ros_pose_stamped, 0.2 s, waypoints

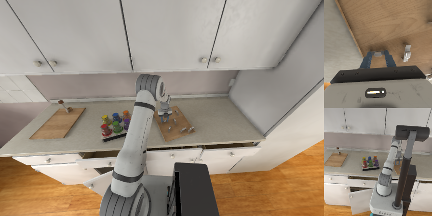R -62 -573 48, 0 1 -100, -97 -24 0, 38. Base. Head -87 41. Camera -72 66 742, 4 -75 -66, -100 -5 0
pose: {position: {x: -0.0619, y: -0.5725, z: 0.0477}, orientation: {x: -0.787, y: 0.616, z: 0.004, w: 0.003}}
gripper: {position: 0.0382}
base: {forward: 0.0000, left: 0.0000, turn_left: 0.000}
head: {pan: -1.517, tilt: 0.714}

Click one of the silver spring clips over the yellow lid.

pose: {position: {x: -0.0619, y: -0.5726, z: 0.0474}, orientation: {x: -0.787, y: 0.616, z: 0.005, w: 0.003}}
gripper: {position: 0.0132}
